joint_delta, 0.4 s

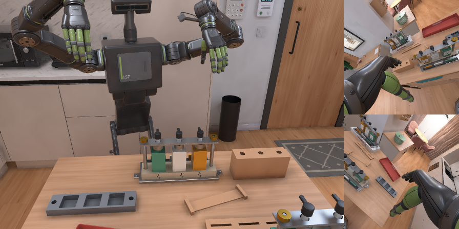R joints 135 42 -89 86 -85 97 -136, 477 -210 467, 0 0 -100, 100 0 0, 96, tips 15 -12 123, 21 106 124, 4 106 125, -13 107 122, -28 104 102. L joints 121 55 -79 109 89 -97 53, 444 234 375, 0 0 -100, -100 0 0, 96, tips 15 12 123, 21 -106 124, 4 -106 125, -13 -107 122, -28 -104 102. Torso joints 465. Base. Camera 1303 -199 664, -84 28 -47, 31 95 0

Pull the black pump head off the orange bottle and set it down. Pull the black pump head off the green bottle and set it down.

R501503501502501501500500 L501499501502501499502500 B584576430
